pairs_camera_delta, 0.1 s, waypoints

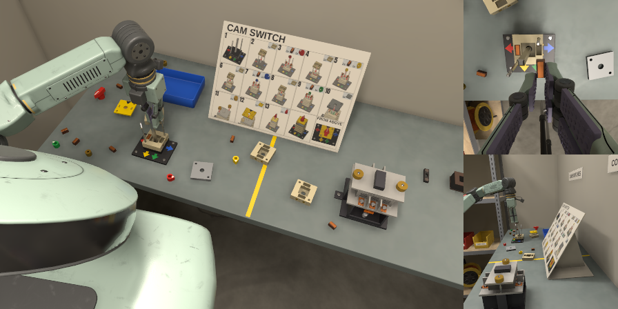R -207 -98 969, 0 56 83, 94 27 -18, 10. Base. Camera 885, 2 -59 -80

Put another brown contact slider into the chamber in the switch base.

position x=-1 y=+36 z=+48 rotation rx=+0.5 ry=+1.5 rz=+2.3 grip=-1
